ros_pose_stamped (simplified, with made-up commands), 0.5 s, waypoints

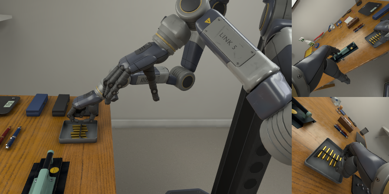R 580 -75 30, 14 -3 -99, 99 8 14, 5, tips 18 32 106, 18 62 108, 6 43 73, -10 41 64, -22 40 58. L 432 201 270, 0 0 -100, -100 0 0, 96, tips 15 12 123, 21 -106 124, 4 -106 125, -13 -107 122, -28 -104 102. Camera 509 690 486, -20 -90 -40, -98 18 10
right_pose: {position: {x: 0.5803, y: -0.0751, z: 0.0302}, orientation: {x: 0.676, y: 0.733, z: 0.035, w: 0.064}}
right_gripper: {position: 0.0052}
right_thumb: {thumb_x: 0.0178, thumb_y: 0.0322, thumb_z: 0.1060}
right_index: {index_x: 0.0179, index_y: 0.0617, index_z: 0.1079}
right_middle: {middle_x: 0.0063, middle_y: 0.0432, middle_z: 0.0733}
right_ring: {ring_x: -0.0099, ring_y: 0.0411, ring_z: 0.0643}
right_little: {little_x: -0.0219, little_y: 0.0400, little_z: 0.0582}
left_pose: {position: {x: 0.4319, y: 0.2006, z: 0.2700}, orientation: {x: 0.707, y: -0.707, z: 0.000, w: 0.001}}
left_gripper: {position: 0.0960}
left_thumb: {thumb_x: 0.0151, thumb_y: 0.0120, thumb_z: 0.1231}
left_index: {index_x: 0.0211, index_y: -0.1057, index_z: 0.1242}
left_middle: {middle_x: 0.0040, middle_y: -0.1062, middle_z: 0.1253}
left_ring: {ring_x: -0.0125, ring_y: -0.1069, ring_z: 0.1215}
left_little: {little_x: -0.0281, little_y: -0.1044, little_z: 0.1022}

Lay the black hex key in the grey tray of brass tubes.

right_pose: {position: {x: 0.5313, y: -0.1202, z: 0.1030}, orientation: {x: 0.676, y: 0.733, z: 0.034, w: 0.063}}
right_gripper: {position: 0.0436}
right_thumb: {thumb_x: 0.0148, thumb_y: 0.0063, thumb_z: 0.1221}
right_index: {index_x: 0.0149, index_y: 0.0949, index_z: 0.1251}
right_middle: {middle_x: 0.0061, middle_y: 0.0436, middle_z: 0.0745}
right_ring: {ring_x: -0.0099, ring_y: 0.0402, ring_z: 0.0657}
right_little: {little_x: -0.0215, little_y: 0.0390, little_z: 0.0595}
left_pose: {position: {x: 0.4317, y: 0.2005, z: 0.2705}, orientation: {x: 0.707, y: -0.707, z: -0.001, w: 0.001}}
